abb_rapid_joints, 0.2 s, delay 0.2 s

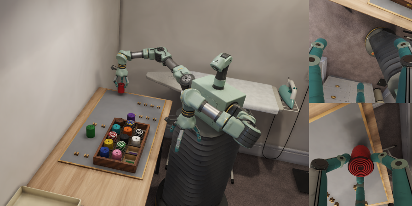R joints 60 105 -75 73 -107 94 -53, 204 -752 900, 0 0 -100, -99 14 0, 49, tips 0 -32 146, 28 16 146, -28 16 146. L joints 118 37 -87 106 -109 128 -63, 421 163 1127, 0 1 -100, 0 -100 -1, 142, tips 0 82 147, 71 -41 147, -71 -41 147. Torso joints 322. Base. Camera 1242 891 2014, -54 -64 -54, -80 59 10
T_ROB_R: MoveAbsJ [60.4,105.0,-75.3,72.6,-107.0,94.3,-53.1], vmax, fine, tool0;
T_ROB_R: g_MoveTo 48.6;
T_ROB_R: Set_thumb [0.0,-32.1,146.2];
T_ROB_R: Set_index [28.2,16.0,146.4];
T_ROB_R: Set_middle [-28.3,15.8,146.3];
T_ROB_L: MoveAbsJ [117.8,37.2,-86.7,106.4,-108.8,128.3,-63.0], vmax, fine, tool0;
T_ROB_L: g_MoveTo 142.1;
T_ROB_L: Set_thumb [0.0,82.0,146.6];
T_ROB_L: Set_index [71.1,-41.0,146.5];
T_ROB_L: Set_middle [-71.1,-41.0,146.5];
Set_torso [321.9];
Set_base [0.0,0.0,0.0];

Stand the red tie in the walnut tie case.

T_ROB_R: MoveAbsJ [59.1,108.9,-66.6,87.3,-111.8,101.8,-43.9], vmax, fine, tool0;
T_ROB_R: g_MoveTo 33.9;
T_ROB_R: Set_thumb [0.0,-23.1,143.5];
T_ROB_R: Set_index [15.2,9.0,142.3];
T_ROB_R: Set_middle [-15.7,9.5,142.5];
